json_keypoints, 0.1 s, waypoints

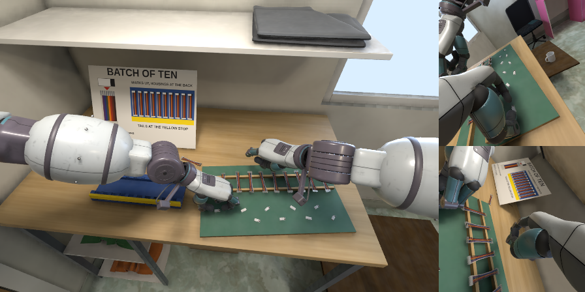R 642 -168 96, 40 -14 -90, 65 74 17, 0, tips 45 96 117, 41 136 150, 7 49 80. L 528 5 14, 1 -7 -100, -6 100 -7, 9, tips 24 -37 133, 26 -80 136, 9 -54 93. Base. Head 0 46. Camera 203 0 629, 70 0 -72, 0 -100 0
{"right": {"points": [594.1, -150.8, 204.6, 635.9, -175.5, 94.4, 648.9, -160.7, 97.8], "thumb": [44.6, 95.9, 117.2], "index": [40.6, 135.6, 149.9], "middle": [7.4, 49.5, 80.0]}, "left": {"points": [526.7, 13.3, 133.9, 527.1, 19.1, 13.2, 528.7, -9.9, 15.3], "thumb": [23.6, -37.4, 133.4], "index": [25.9, -79.8, 135.8], "middle": [8.5, -53.9, 92.6]}, "base": [0.0, 0.0, 0.000], "head": [-0.001, 0.798]}

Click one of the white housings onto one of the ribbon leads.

{"right": {"points": [594.2, -151.4, 205.2, 635.8, -175.8, 94.9, 648.7, -161.0, 98.3], "thumb": [44.6, 95.7, 116.9], "index": [40.5, 135.7, 149.9], "middle": [7.4, 49.5, 79.9]}, "left": {"points": [526.6, 13.6, 154.3, 526.9, 20.0, 33.6, 528.6, -10.1, 35.7], "thumb": [23.5, -37.5, 133.4], "index": [25.7, -79.8, 135.7], "middle": [8.5, -53.8, 92.2]}, "head": [0.003, 0.800]}
